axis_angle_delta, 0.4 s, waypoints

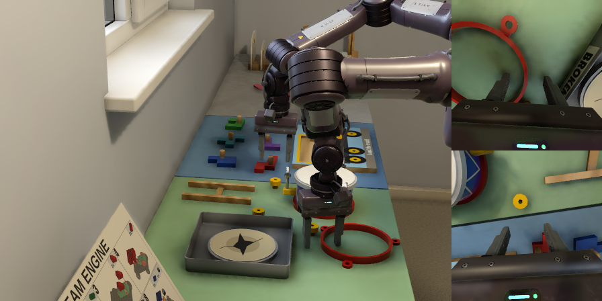R 574 -162 75, 0 0 -100, 98 20 0, 60. L 357 145 17, -1 0 -100, 86 51 0, 59. Base. Camera 59 1449 745, 35 -86 -36, -92 -38 1

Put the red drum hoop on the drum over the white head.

right position: 0.0 0.0 0.0; rotation: 0.04 -1.00 -0.01 0.1
left position: 0.1 0.0 0.0; rotation: -0.08 1.00 0.05 0.1; gripper: 1.0
base: 0.0 0.0 0.0
